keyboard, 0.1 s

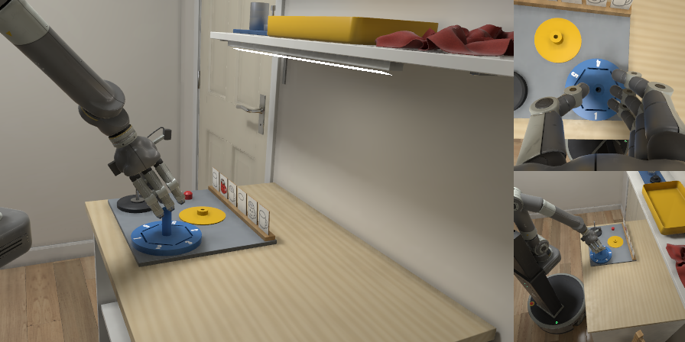R -205 420 1088, 46 87 19, 44 -4 -90, 36, tips 0 -30 176, 30 29 178, 0 29 178, -30 28 178. Base. Camera 541, 2 29 96, 100 -5 0

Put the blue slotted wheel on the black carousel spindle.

> f9 x9 thumb 0 0 1 index 0 -2 1 middle 0 -2 1 ring 0 -1 0
